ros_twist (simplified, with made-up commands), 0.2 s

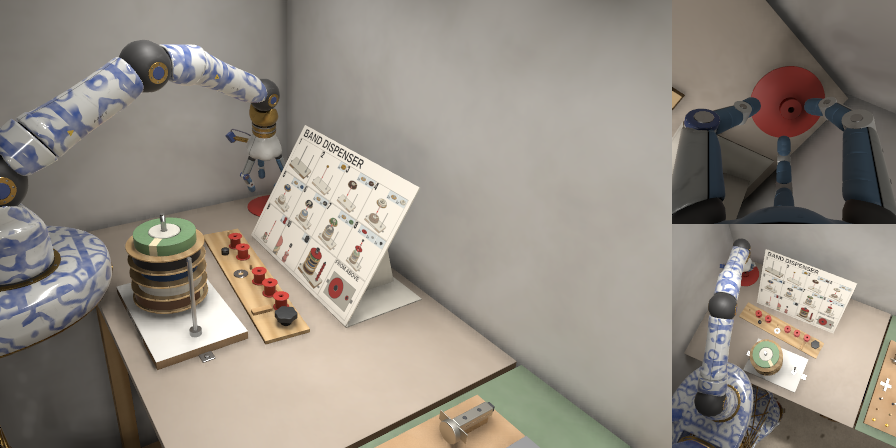R 667 209 84, 8 20 -98, 97 20 12, 57, tips 0 -39 146, 31 17 147, -30 18 147. Base. Camera 64 -1043 676, 49 74 -46, 84 -54 4

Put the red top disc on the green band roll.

twist: {linear: {x: 0.114, y: 0.055, z: -0.069}, angular: {x: 0.12, y: 0.05, z: -0.37}}
gripper: {position: 0.057}
thumb: {thumb_x: 0.000, thumb_y: 0.000, thumb_z: 0.000}
index: {index_x: 0.000, index_y: 0.000, index_z: 0.000}
middle: {middle_x: 0.000, middle_y: 0.000, middle_z: 0.000}
cmd_vel: {linear: {x: 0.000, y: 0.000}, angular: {z: 0.00}}
